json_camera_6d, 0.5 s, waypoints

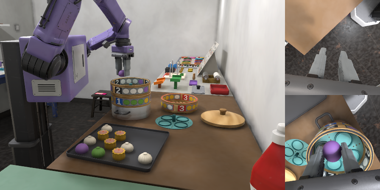R -90 -102 1085, 0 97 26, -79 -16 59, 38. L -129 -182 1446, 0 96 27, -92 11 -39, 29. Base. Camera 1303, 0 -96 -27
{"right": {"position": [-0.090, -0.102, 1.085], "rotation": [-0.616, 0.206, -0.761, -0.788, -0.160, 0.594], "gripper": 0.038}, "left": {"position": [-0.129, -0.182, 1.446], "rotation": [0.402, 0.243, -0.883, -0.916, 0.107, -0.388], "gripper": 0.029}, "base": [0.000, 0.000, 0.000]}

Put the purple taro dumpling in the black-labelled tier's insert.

{"right": {"position": [-0.104, -0.098, 1.122], "rotation": [-0.647, 0.203, -0.735, -0.763, -0.174, 0.623], "gripper": 0.037}, "left": {"position": [-0.129, -0.182, 1.446], "rotation": [0.413, 0.245, -0.877, -0.911, 0.114, -0.397], "gripper": 0.029}, "base": [0.000, 0.000, 0.001]}
